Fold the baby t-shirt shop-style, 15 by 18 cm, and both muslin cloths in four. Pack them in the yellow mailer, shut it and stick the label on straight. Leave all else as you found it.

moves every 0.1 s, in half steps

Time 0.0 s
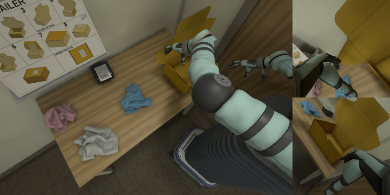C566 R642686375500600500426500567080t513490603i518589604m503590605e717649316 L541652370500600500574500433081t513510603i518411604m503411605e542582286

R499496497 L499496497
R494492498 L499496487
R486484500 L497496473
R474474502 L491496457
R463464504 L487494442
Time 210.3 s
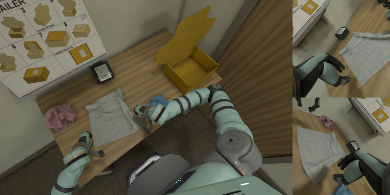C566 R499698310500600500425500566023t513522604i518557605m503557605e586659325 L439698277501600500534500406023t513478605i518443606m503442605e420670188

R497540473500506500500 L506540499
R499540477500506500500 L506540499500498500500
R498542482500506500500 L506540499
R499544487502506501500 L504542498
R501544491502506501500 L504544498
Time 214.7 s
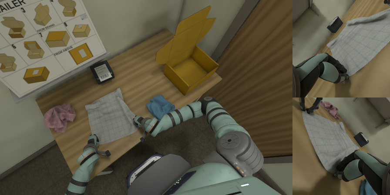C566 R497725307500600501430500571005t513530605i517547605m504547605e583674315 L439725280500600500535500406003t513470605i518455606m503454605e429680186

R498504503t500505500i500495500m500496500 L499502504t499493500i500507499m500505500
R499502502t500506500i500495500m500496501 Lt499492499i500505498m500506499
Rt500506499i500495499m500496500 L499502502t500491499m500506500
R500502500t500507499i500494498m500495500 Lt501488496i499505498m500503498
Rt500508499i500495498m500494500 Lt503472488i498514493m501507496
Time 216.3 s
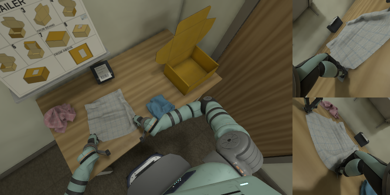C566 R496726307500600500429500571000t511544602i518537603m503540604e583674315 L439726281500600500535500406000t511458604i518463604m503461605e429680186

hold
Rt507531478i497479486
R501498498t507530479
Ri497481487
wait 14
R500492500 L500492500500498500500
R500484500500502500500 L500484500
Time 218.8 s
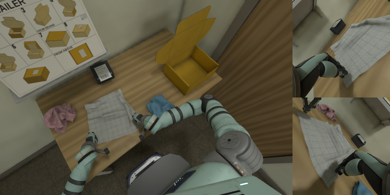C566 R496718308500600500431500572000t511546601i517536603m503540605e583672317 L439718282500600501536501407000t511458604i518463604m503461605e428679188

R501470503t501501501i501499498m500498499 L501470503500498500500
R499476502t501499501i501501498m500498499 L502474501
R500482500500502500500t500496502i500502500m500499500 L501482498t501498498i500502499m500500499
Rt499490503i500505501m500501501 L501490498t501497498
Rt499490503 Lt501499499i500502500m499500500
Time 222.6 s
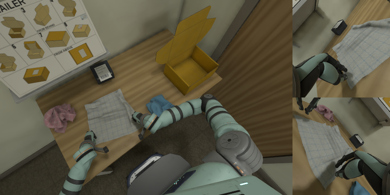C566 R495715308500600500432500574011t509528606i523552605m502551607e582672317 L438714282500600500537500407011t510473604i520450608m501447607e427678189

R501506496t500488500i499509500m501510500 L496506499t501510500i500488499m501491499
R501506496501504498500t501495499i498503500m501505499 L497506501i499494498m502496499
R501506496t502498499i498501500 L498506499i498497499
R501506496502504501500t502500499i498500500 L498504499t501500501
R502504494i498500500 L497504501
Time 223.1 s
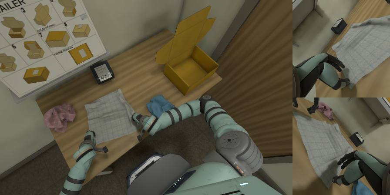C566 R495717307501600500435500576031t510517605i521561605m503561606e581673316 L437717283499600500537500407031t511483604i519439605m503439606e427678189

R502504494500502500500t502500500i498500500 L498504499
L498502499t501499500i499500500
R501500498t501500500
hold
Rt501501500i499499501 Lt501500500
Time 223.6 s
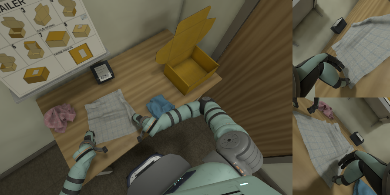C566 R495718307500600500436500577031t512517605i519561605m503561605e581674315 L436718283499600500537500407030t512482604i518439605m503439606e427678189

hold
R501498498 L503498499
R501502498 L503502499
R501506498 L501508498500502500500
R501512498500502500500 L501512498
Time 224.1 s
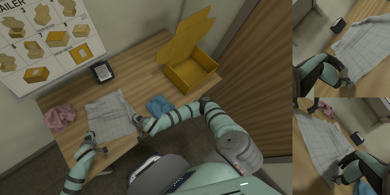C566 R495720307500600500436500577030t512518605i518560606m503561605e581674315 L437720283500600500536500407030t513482604i518439605m503439606e427679189

R501516498 L501516498
R501518498 L501518498
R501516498 L501518498
R501512498 L501514498500500500500
R501508498 L501510498
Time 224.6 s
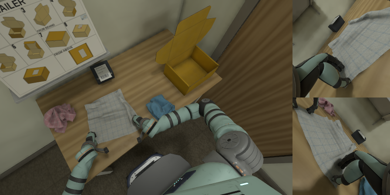C566 R495724307500600500436500577030t512518605i518560606m503561605e581676313 L437725283500600500536500407030t513482604i518439605m503439606e429680188

R501504498
hold
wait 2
R501500498 L501500498
R501502498
R501502498 L501500498
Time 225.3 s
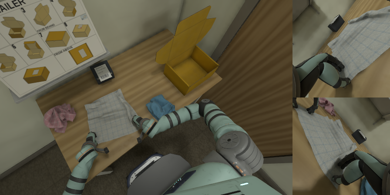C566 R495725307500600500436500577030t512518605i518560606m503561605e581676313 L437725283500600500536500407030t513482604i518439605m503439605e429680188

hold
R501504498 L501502498m501501500
Rt501500499i500500499
R503502499m501500500
hold
Li500501500
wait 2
Rt500505500i500497500m500499500 Lt500496500i500505500m500505500
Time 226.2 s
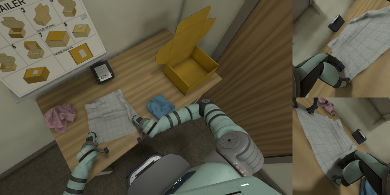C566 R496726307500600500436500577030t513518604i518560605m504561605e581676313 L437725283500600500536500407029t513482604i518440605m504440605e429680188

Rt501509498i500495499m500497499
Rt501511498i500494499 Lt500496500i500505500
R501502498i500495499m500496499 Lt500496500i500506500m500505500
L501500498t500496500m500505500
Rt500503500i500497500 Lt500496500i500506500
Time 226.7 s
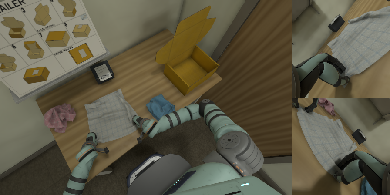C566 R495726307500600500436500577014t514529602i518554604m504556604e581677313 L437725283500600500536500407017t513477604i518447606m504447605e429680188

Ri500497500m500498500 L501502498t500496500i500506500m500505500
R501502498 Lt500495500i500506500m500505500
Rt500502500i500497500m500498501 Lt500495500i500507500m500505500
Rt500503500m500498501 L501502498t500495500i500507500m500505500
L501502498498500499500t500495500i500508499m500505500
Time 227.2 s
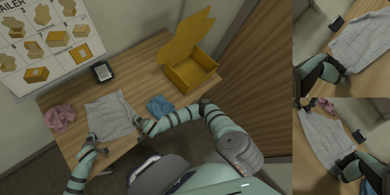C566 R495726307500600501436499577008t514531602i518551604m504553604e581677313 L437725283500600500537500407006t513472605i518454607m504454605e429680188

Rt500503500i500497500m500498500 Lt500494500i500509498m500505500
Rm500498500 L501500498t500494500m500505500
Rt500502499i500497499m500498500 Lt500493500m500505500
Rt500502499i500497499m500497500 L501502498t501496499i500502499m500502499
Lt501491497i499506498m500503498
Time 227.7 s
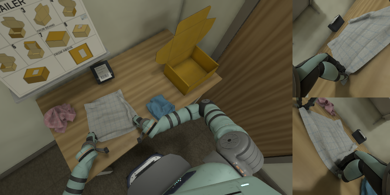C566 R495726307500600501436500577002t514534602i518548603m504550604e581677313 L437725283500600500536500407000t512470606i518458606m504458606e429680188

R501500498 Lt502486495i499509496m500505497
Lt502485495i498510496
R501502498t500502500 L501500498
hold
Li499510496
Ri500498500 L498502499
hold
hold
Rt500503499m500499500
hold
hold
Ri500497499
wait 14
R501500498t500508497i499494498m500497499 Lt503479492i499513494m500506497
Rt501513495i499491497m500496499 L501500498t504474489i498517492m501508496
hold
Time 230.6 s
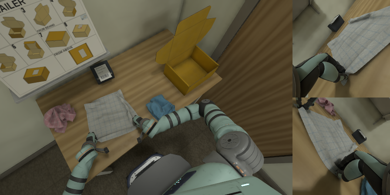C566 R495726307500600500436500577000t514535602i518547604m504548603e581677313 L437725283500600499537499407000t511469605i517458605m503459605e429680188

Rt501514494i499490496m500496499 Lt504474489
Rm500495498 L501500498
Rt501515494i500489496
R503500499 L501498498
Ri500489496
R501500498
Rt501516493m500495498
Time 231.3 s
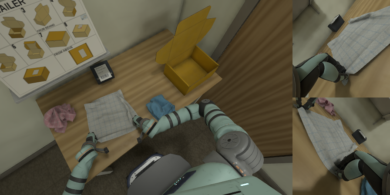C566 R495726307500600500436500577000t514535603i518547604m504546604e581677313 L437725283500600499537499407000t512470605i518459605m507460605e429680188

Ri499488495
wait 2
R502494501 L502494501
R501488503 L501488503
R499478504m500495498 L499480502
R498472506 L499472502502498501500
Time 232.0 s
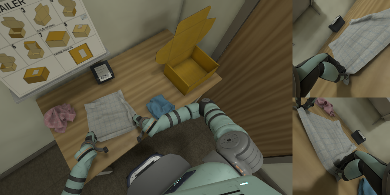C566 R495723308500600500436500577000t514535603i519547604m504546604e581676313 L436722283500600500537500407000t512470605i518459605m507460605e429680189

R498470506499500502500 L501470503
R500470507 L499470504500498500500
R500470507 L498472503500498500500
R498470506 L498472503500498500500
R497470508 L498470503500498500500
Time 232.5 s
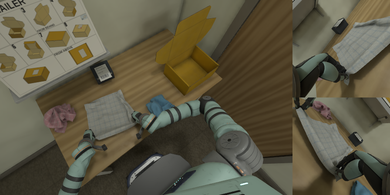C566 R494715310500600500436500577000t514535603i519547604m503546604e581674316 L436715284500600500539500408000t512470605i518459605m507460605e427678191

R499472509 L499472502500498500500
R501476506e496486512 L502478501500498500500
R501482503 L502484501
R500490500 L500490500
L500494500
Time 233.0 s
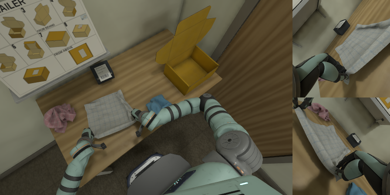C566 R494711311500600500436500577000t514535603i519547604m503546604e580671318 L436711285500600500540500408000t512470605i518459605m507460605e426677192

hold
hold
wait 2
R499488504 L501488503
R498478510 L498478506502498501500
R496470517 L496470512
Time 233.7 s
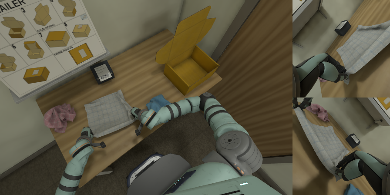C566 R493709312500600500436500577000t514535603i519547604m503546604e580670318 L435709286500600500540500408000t512470605i518459605m507460605e426677193

R495464521502500501500 L496462517503498499500
R496460524 L495458518503496499500
R494458523502500501500 L496460517
R494458523502500501500 L495458518502498501500
R493460524 L495458518502498501500
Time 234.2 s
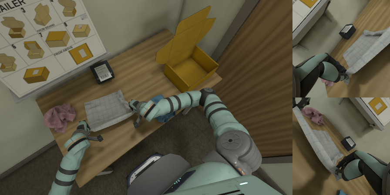C566 R491699319499600501436499577000t514535603i519547604m503546604e578665322 L433699291500600502542502409000t512470605i518459605m507460605e424673199

R493460524502500501500 L495460518502496501500
R493460524 L493460517
R495460525 L493460517502498501500
R493460524502500501500 L495460518502498501500
R492462526 L496460519502498501500
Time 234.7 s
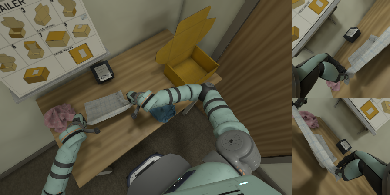C566 R488687327498600502436497577000t514535603i519547604m503546604e576659326 L431687297499600503545503411000t512470605i518459605m507460605e422669206

R493462527502500501500 L495462518502496501500
R493460527 L495462518
R493462524502500501500 L496460519502498501500
R492462526 L496462519502498501500
R492462526504500501500 L495462518502498501500
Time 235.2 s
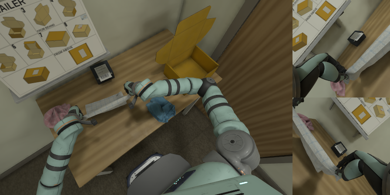C566 R486678335497600503436496577000t514535603i519547604m503546604e574653329 L429678303498600504547505412000t512470605i518459605m506460605e421664214

R492462526 L494462520502496501500
R492462526502500501500 L494462520
R492462526 L496462519503498499500
R493464527502500501500 L496464519503498499500
R491464528 L494464520502496501500
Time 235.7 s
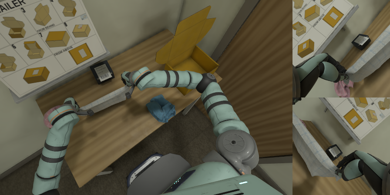C566 R483669342497600504436495577000t514535603i519547604m503546604e571647331 L428669309498600505549506413000t512470605i518459605m506460605e421658221

R491464528 L494462520
R491464528502500501500 L496464519502498501500
R491464528 L495464521502496501500
R492464529502500501500 L495464521502496501500
R491464530 L495464521
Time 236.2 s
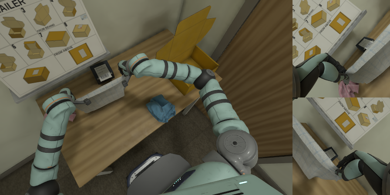C566 R480659351496600505436494577000t514535603i519547604m503546604e568641332 L425659316497600506552507415000t512470605i518459605m506460605e422651228

R489466529502500501500 L495464521502498501500
R488464528 L495466521503496502500
R489466529503500502500 L495466521
R489466529 L495464521502498501500
R491466530 L495466521502496501500
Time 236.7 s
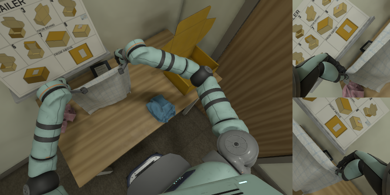C566 R477651359495600506436492577000t514535603i519547604m503546604e563636333 L424651322495600507554508416000t512470605i518459605m506460605e424644234

R492466529 L495468521
R492472521 L496472517502498501500
R494480515 L498478510
hold
L501494498
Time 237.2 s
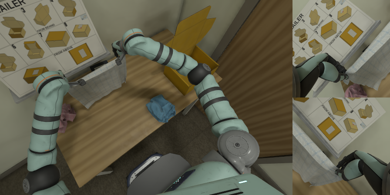C566 R474646365495600506436492577000t514535603i519547604m503546604e560632333 L422646326495600507555509417000t512470605i518459605m506460605e426639239

hold
R501496498
hold
hold
hold
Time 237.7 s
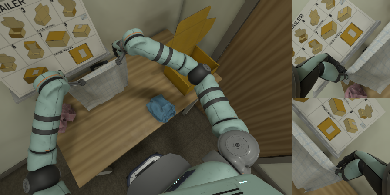C566 R474646366495600506436492577000t514535603i519547604m503546604e560632333 L422646327495600508555509417000t512470605i518459605m506460605e426639239

hold
hold
hold
hold
R501496496 L501496496
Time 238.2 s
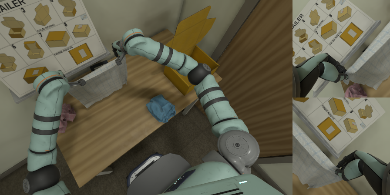C566 R474646365495600506436492577000t514535603i519547604m503546604e560632333 L422645327495600508555509417000t512470605i518459605m506460605e426639239

hold
L501498496
L501498496
hold
hold
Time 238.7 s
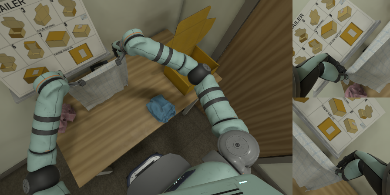C566 R474646365495600506436492577000t514535603i519547604m503546604e560632333 L422646326495600508555509417000t512470605i518459605m506460605e426639238

hold
hold
hold
hold
hold
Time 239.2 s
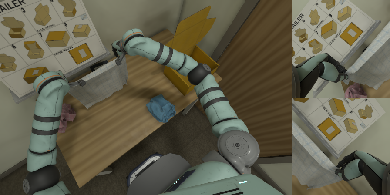C566 R474646365495600506436492577000t514535603i519547604m503546604e560632333 L422646326495600508555509417000t512470605i518459605m506460605e426639238

hold
hold
hold
hold
hold
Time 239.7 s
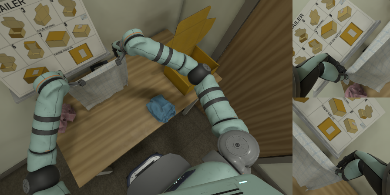C566 R474646365495600506436492577000t514535603i519547604m503546604e560632333 L422646326495600508555509417000t512470605i518459605m506460605e426639238

hold
R496504499 L496504499
R488514499 L490514500
R484524499502502501500 L486524500501498498500
R485530497 L486530500
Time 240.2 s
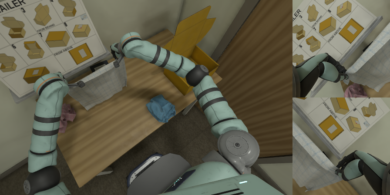C566 R472650366494600507437491577000t514535603i519547604m503546604e558634332 L420650327495600508556509418000t512470605i518459605m506460605e426640238

R492532494 L492532497
R500530493 L500532493
R509530487 L509532487
R514532480 L514530480
R516532477 L516530477498500499500
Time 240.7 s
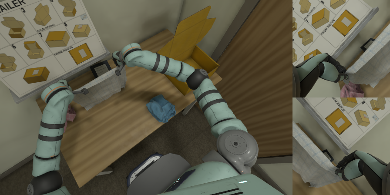C566 R472659363494600507437491577000t514535603i519547604m503546604e560640331 L421659325495600508556509418000t512470605i518459605m506460605e425647234

R517530475 L517530475
R517528475 L517528475
R514528476 L514528476
R516526477 L514528476
R516526477498500499500 L516526477
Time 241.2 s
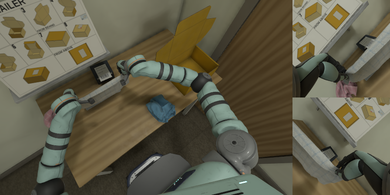C566 R477669357494600507437491577000t514535603i519547604m503546604e566646331 L426669318496600507556509417000t512470605i518459605m506460605e425654229

R516526477 L517526475498500499500
R517526475 L517526475
R518526474 L517526475
R517526473498500499500 L518526474498500499500
R515524474 L518524474
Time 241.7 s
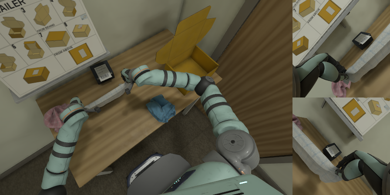C566 R481676351495600506437492577000t514535603i519547604m503546604e572651329 L430676313496600506556507417000t512470605i518459605m506460605e425661223

R517524475 L518524474
R518524474499500497500 L518524474
R519524472 L518524474498500499500
R519524472 L517524473
R517524473 L518524471e498514479
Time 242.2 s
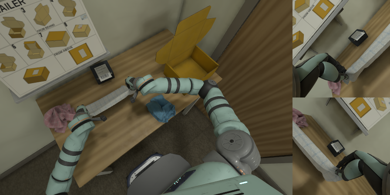C566 R487684344496600506437493577000t514535603i519547604m503546604e577655327 L435684305497600506556507417000t512470605i518459605m506460605e426667218

R517524473 L519524472498500499500
R518522474498500499500 L518522474
R519522472 L518522474
R519524472 L519522472
R518522474 L519524472498500499500
